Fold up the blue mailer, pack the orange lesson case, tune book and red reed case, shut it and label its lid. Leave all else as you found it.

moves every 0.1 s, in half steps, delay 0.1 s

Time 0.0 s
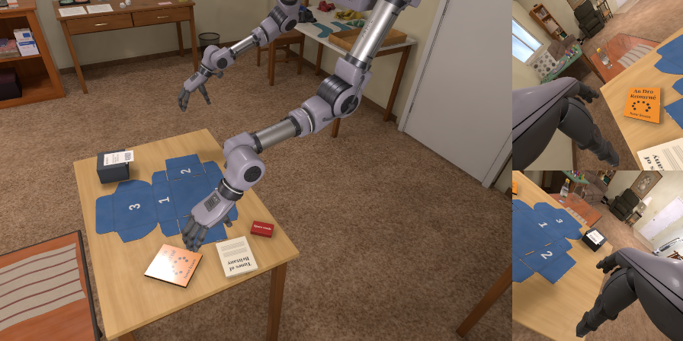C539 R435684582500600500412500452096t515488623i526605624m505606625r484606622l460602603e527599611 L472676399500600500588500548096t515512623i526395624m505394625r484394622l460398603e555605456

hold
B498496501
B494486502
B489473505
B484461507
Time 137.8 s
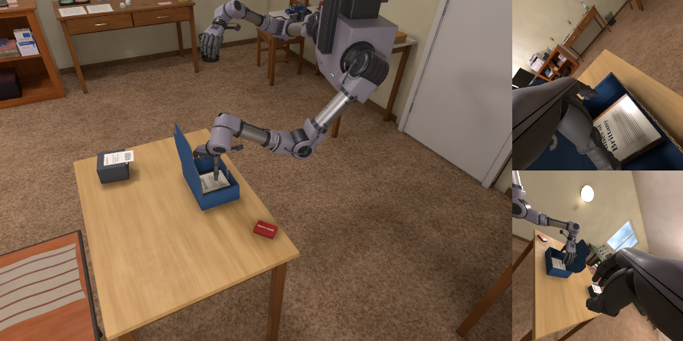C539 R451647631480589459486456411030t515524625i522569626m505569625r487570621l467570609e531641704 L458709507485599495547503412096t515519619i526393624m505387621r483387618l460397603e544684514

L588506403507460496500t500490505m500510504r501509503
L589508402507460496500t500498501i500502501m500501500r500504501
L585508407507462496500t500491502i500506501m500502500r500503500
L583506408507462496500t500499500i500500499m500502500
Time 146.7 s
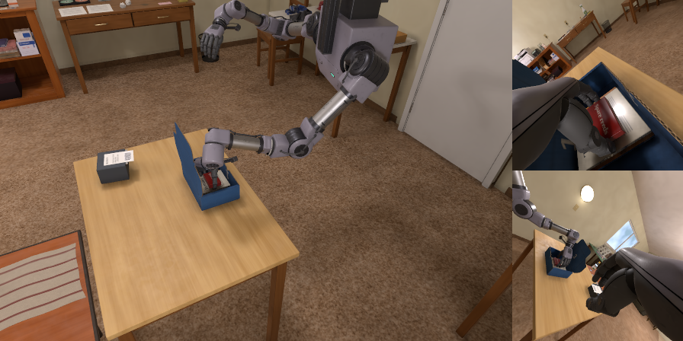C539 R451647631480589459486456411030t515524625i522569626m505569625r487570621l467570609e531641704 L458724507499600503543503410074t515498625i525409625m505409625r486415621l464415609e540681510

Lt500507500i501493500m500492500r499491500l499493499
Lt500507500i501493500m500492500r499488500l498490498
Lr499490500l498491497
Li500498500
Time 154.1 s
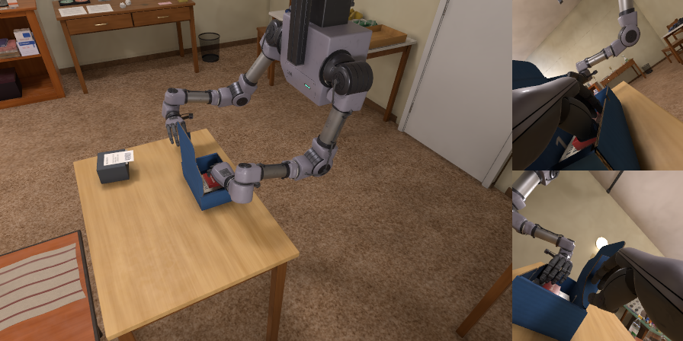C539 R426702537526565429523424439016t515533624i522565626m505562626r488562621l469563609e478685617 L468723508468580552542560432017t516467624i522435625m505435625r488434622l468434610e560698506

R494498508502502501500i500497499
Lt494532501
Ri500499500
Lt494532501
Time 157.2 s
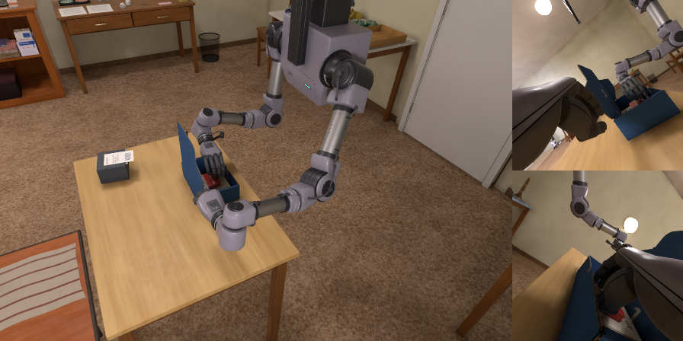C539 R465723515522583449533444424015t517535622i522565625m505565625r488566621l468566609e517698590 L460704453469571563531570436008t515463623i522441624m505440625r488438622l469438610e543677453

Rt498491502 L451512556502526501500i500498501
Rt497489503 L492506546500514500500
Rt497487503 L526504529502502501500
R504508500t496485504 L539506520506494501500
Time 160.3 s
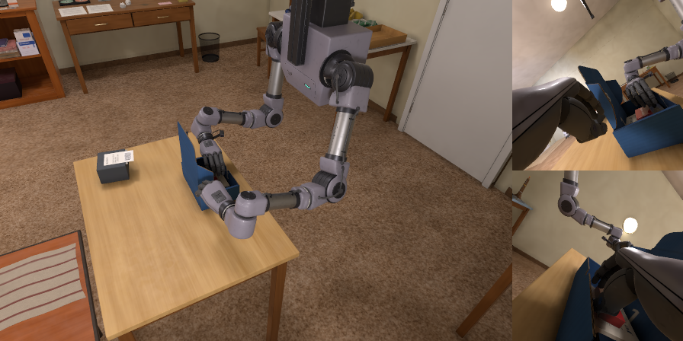C539 R466719515522583449533444424039t511511626i522565625m505565625r488566621l468566609e517699589 L464700461463571560554569452020t515471625i522436625m505436626r488435622l468434610e563687459

R497446505t498489499 L493482496510470455500t500509500i501491500m500491500r499491500l498492500
R490438520t504517500 L492482494511470454500
R482442540t506526500 L492482494511472452500
R475458561t505524499 L490484497511472454500
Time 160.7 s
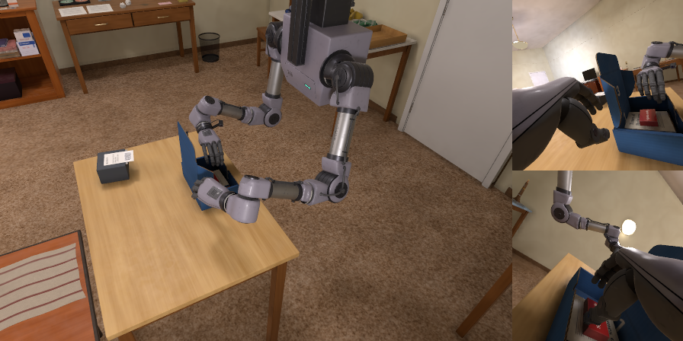C539 R464707519522583449533444424035t512515626i522565625m505565625r488566621l468566609e513699594 L464696460476577559583547471037t515479625i523427625m505427626r487426622l466427610e563688461

R472474571 L490484497511472454500
R474482577 L492484494511472454500
R474482572499502497500t501499500i500503500m500503500r500503500l499503500 L493486492509474457500
R469486556506514489500t500495500i501506500m500507500r499506500l499507500 L495492497505484473500
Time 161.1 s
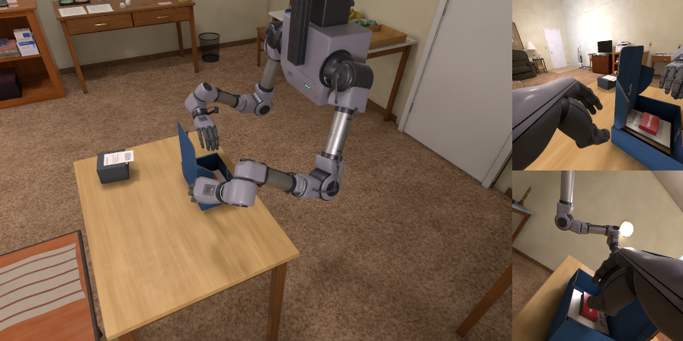C539 R458702535522583449532444423024t515527624i522566625m505566625r487566621l468567609e503695618 L462693458491579561598517493038t515479625i523427625m505427626r487426622l466426610e556689464

R465490541512530481500t500493500i501507500m500508500r499507500l498507500
R466490532514536478500
R465490533514538478500 L503500499500500500500
R462490534514538478500
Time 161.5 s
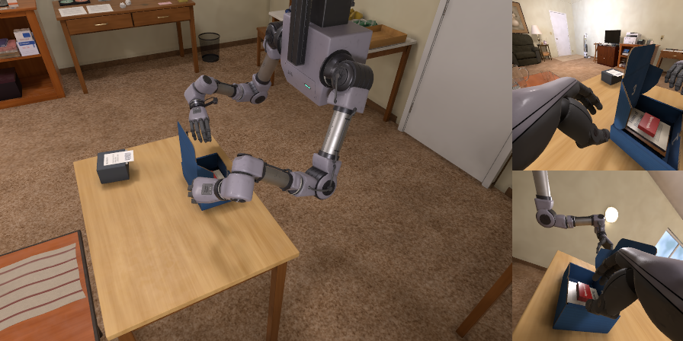C539 R450699544522584451503450414037t515521624i523573625m505573625r487573621l466574609e500690633 L462693458492579561599513496038t515479625i523427625m505427626r487426622l466426610e555689465

R462490534514538478500
R463490533514538478500
R459490526514536478500
R436488494516532470500
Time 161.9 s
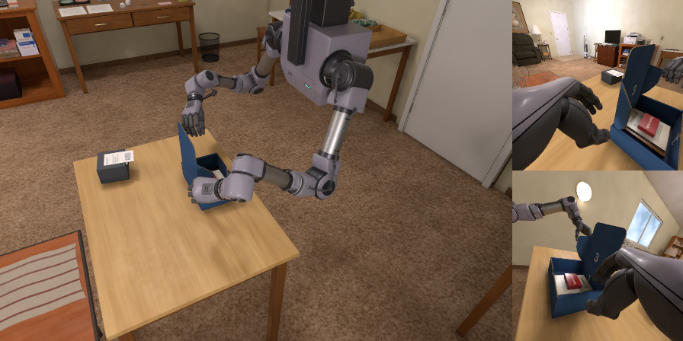C539 R441697551524586454471461413038t515520624i523573625m505574625r487573621l466574609e498684643 L462693459492578561599513496038t515479625i523427625m505427626r487426622l466426610e555689465

R414486458514524460500
R401482435514520455500
R411482433513516457500 L496498500
R457486439510510472500 L483498525502500496500
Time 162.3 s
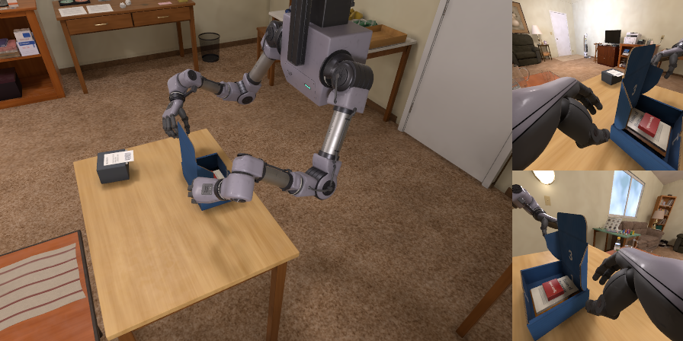C539 R425694542541581457450480416038t515520624i523573625m505574625r487573621l466574609e486688622 L462693458492579561599513496038t515479625i523427625m505427626r487426622l466426610e555689465

R503490438507504486500 L472496546503500495500
R527496440 L469496556502500496500
R531498440 L470498559
R536498444497500505500 L475498561497500505500
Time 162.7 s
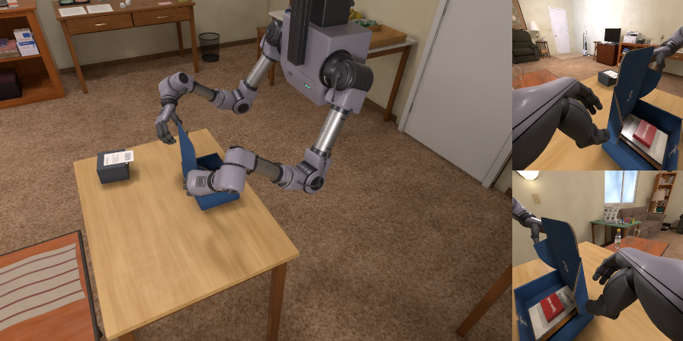C539 R426692527548578459445490417038t515520624i523573625m505574625r487573621l466574609e484690597 L455692470494578562599510497038t515479625i523427625m505427626r487426622l466426610e545690477

R540500453494500512500 L484500561494500512500
R543504477488500523500 L505504547489500521500
R540508501484500530500t501502500 L524508533485500528500
R537508510483500532500t502502500 L532508526485500533500
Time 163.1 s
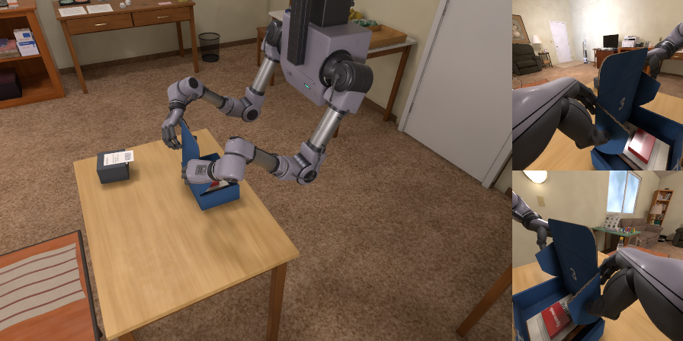C539 R434692521535581453448475418039t514519624i523573625m505574625r487573621l466574609e496694593 L455692479482581556597525495039t514481625i523427625m505427626r487426622l466426610e547694491

R534508513483500532500 L530510520484500535500t502498500
R532512512483500532500t502502500 L529514517483500532500
R531518514482500531500 L527518517484500530500
R528520515483500529500t502502500 L527520517486500531500t503499499
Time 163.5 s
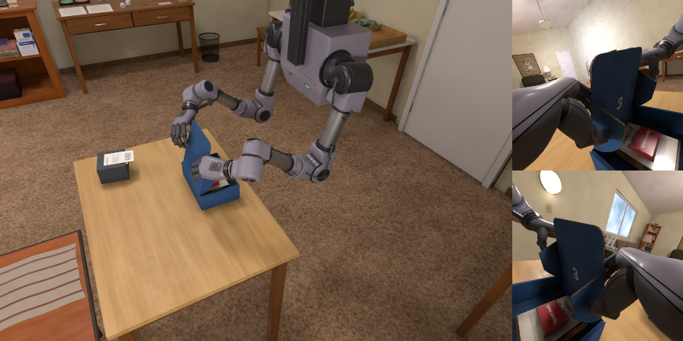C539 R439694524515580443457453423038t514520624i523574625m505574625r487573621l466574609e509698600 L460694482463581546588546490038t514480625i523427625m505427626r487426622l466426610e561698498

R527522514484500530500t502502500 L527520514485500533500
R524524510484500530500 L525522513484500530500
R522528509483498532500t502501500 L522528514484500530500t502499500
R522530509482498531500i500499500 L520530513485500533500
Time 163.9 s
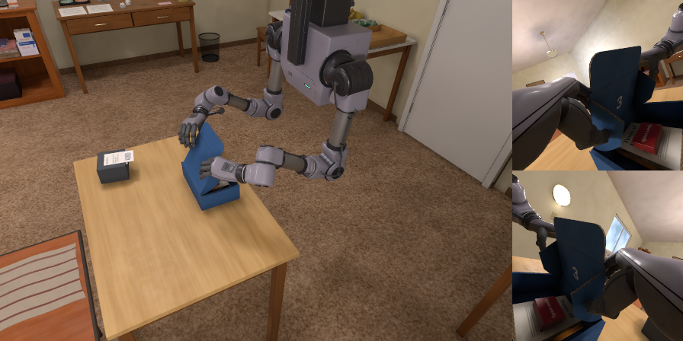C539 R444698526498575434470436429038t516521624i523574625m505574625r487573621l466574609e521699609 L465699485444575536575564483038t515479623i523426625m505427626r487426622l466426610e575700503

R520530510483500529500 L517528511486500531500i500501500
R516530508484500530500 L516530508484500530500t501500501
R512528506487498529500t500498500i500501500m500502500r500502500l500502500 L515528506483502527500t501502501i500499500m500498500r500498500l499497500
R505518512502494519500t500494500i500504499m500505500r500505500l499505500 L513516498484506510500t501505501i500495500m500495500r500495500l499495500
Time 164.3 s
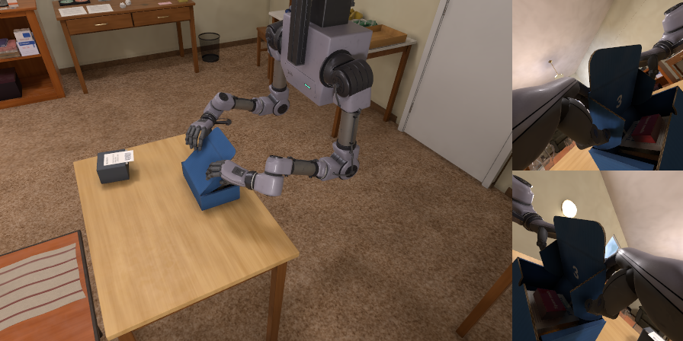C539 R447704528482564426487423437039t516520624i523574626m505574625r487574621l466574609e527698618 L468704487429564528559577475039t516480624i523425625m505426626r487426622l466426610e586699503

R498504517519490507500t500494500i500505499 L511504488483512489500t500506501
R493498519526486502500t500495500i500503500 L508498484483514480500t500505500i500496500
R493498517529486501500i500501500 L510498485482514477500i500499500
R501506516529486504500t499500500 L515506492482514477500t499500500
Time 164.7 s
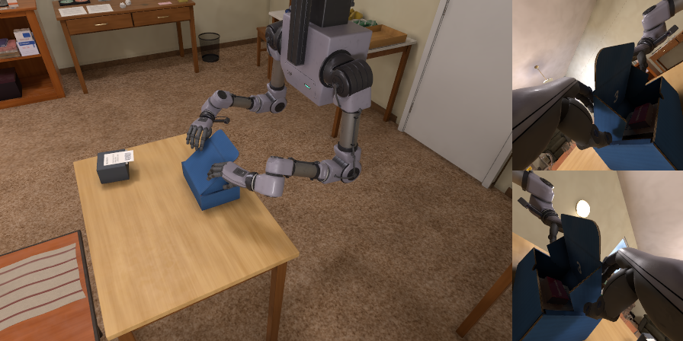C539 R446704531485573434495433426050t516514624i524581625m505579625r486578621l465579609e523697620 L470705484437574526563567462050t516486625i524419626m505422626r486421622l465422610e585699499

R509514514527484505500 L516514499482516479500t499499500i500503500
R513520509525482504500i500496500 L515520506482516482500i500504500
R514524507523482503500t500501500i500495500 L514524507483518485500i500505500
R512532504519484503500 L510532507486516488500i499506500
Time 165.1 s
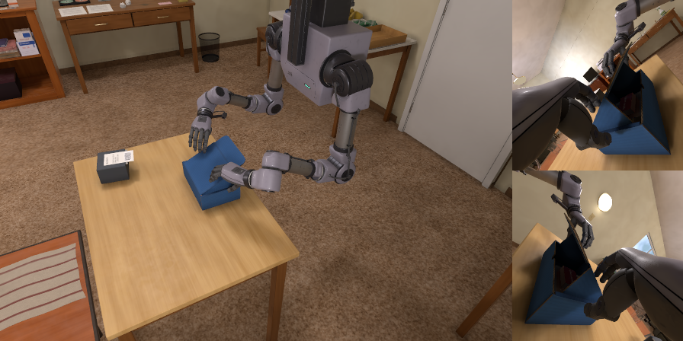C539 R448708534490585448507449414050t515515624i524581625m505579625r486578621l465579609e519698617 L474708484452585522566552446051t515486625i524418626m505422626r486421622l465422610e579699497

R511536501514486503500i500496500 L508534506489514490500i499506499
R508522502508492502500i500496500 L506522505495510493500
L504508502i500504499
hold
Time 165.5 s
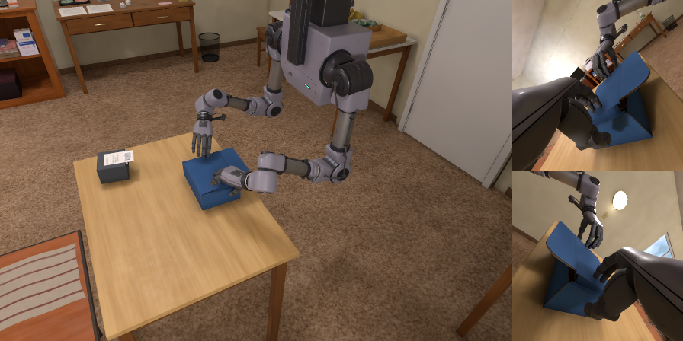C539 R450714535492589455515456411047t515515624i523577625m505579625r486578621l465579609e518699612 L476714485459589520564544437048t515485625i523422625m505422626r486421622l465422610e576699499

hold
Li500502500
R500502500i500500501
R497502501
hold
Li500501501
Ri500500499
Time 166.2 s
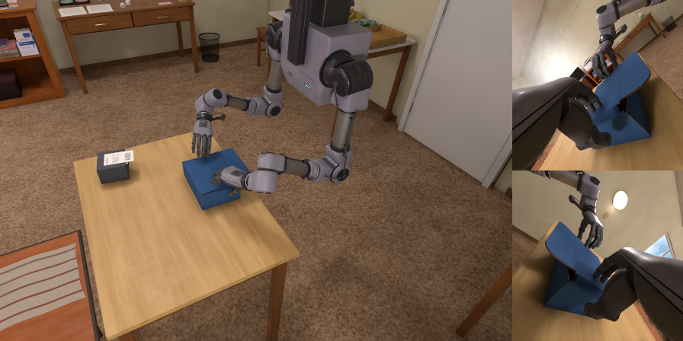C539 R450714535492589455515456411048t515515624i523577626m505579625r486578621l465579609e518699612 L476714485459589520564544437048t515485625i523423626m505422626r486421622l465422610e576699498

hold
R502496501499500497500t500499500i500501499m500501500r500502500l500501500 Li500499500
R504480505497496480500t500495500i500505500m500504500r500505500l499504500
R507462508493490465500t500492500i501509500m500508500r499508500l499505501
R506456510492488460500t500490500i501511500m500510500r499510500l499507501
